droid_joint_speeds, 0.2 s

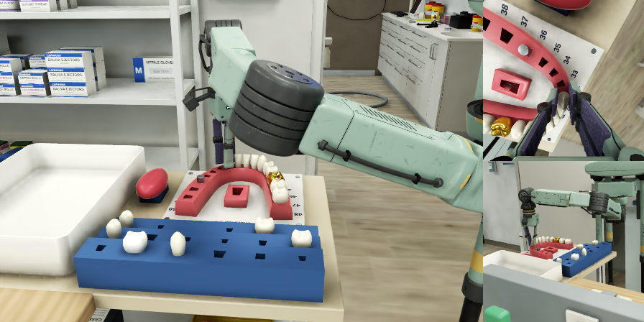R joints -6 110 83 96 69 94 -100, 581 -360 52, 0 0 -100, 13 -99 0, 17. Torso joints 618. Base. Camera 684 502 402, -14 -91 -38, -99 16 -1

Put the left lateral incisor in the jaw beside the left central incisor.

[-0.01, 0.01, 0.00, 0.02, 0.00, -0.01, -0.05, 0.74, 0.000, 0.000, 0.000, 0.00]
